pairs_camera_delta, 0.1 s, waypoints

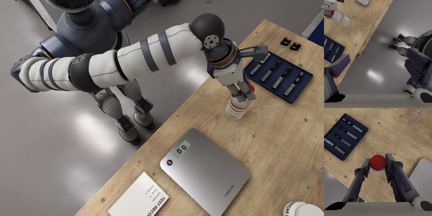R 228 -52 543, 61 41 67, -14 90 -42, 34. L 54 -278 515, 3 64 77, -98 -13 15, 120. Camera 632, -8 -43 -90

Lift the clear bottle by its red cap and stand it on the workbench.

R: position x=+0 y=+1 z=+0 rotation rx=+0.0 ry=+0.1 rz=+0.2 grip=+26 | L: position x=+0 y=+0 z=+0
